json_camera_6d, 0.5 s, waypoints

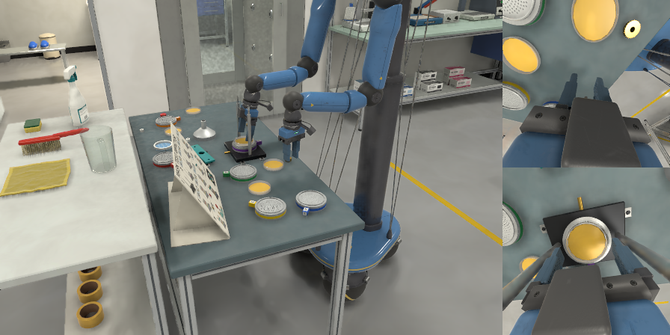R -27 -147 1800, -17 89 41, -34 -45 83, 93. L 155 -45 1600, 2 87 48, 80 -30 52, 34. Base. Camera 822, -2 -88 -48
{"right": {"position": [-0.027, -0.147, 1.800], "rotation": [-0.925, -0.001, -0.379, -0.339, -0.446, 0.828], "gripper": 0.093}, "left": {"position": [0.155, -0.045, 1.600], "rotation": [-0.602, -0.378, 0.703, 0.799, -0.303, 0.520], "gripper": 0.034}, "base": [0.000, 0.000, 0.000]}

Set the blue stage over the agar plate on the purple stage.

{"right": {"position": [0.054, -0.189, 1.837], "rotation": [-0.931, 0.030, -0.364, -0.339, -0.446, 0.829], "gripper": 0.093}, "left": {"position": [0.163, -0.003, 1.512], "rotation": [-0.301, -0.457, 0.837, 0.953, -0.164, 0.253], "gripper": 0.046}, "base": [0.000, 0.000, 0.000]}
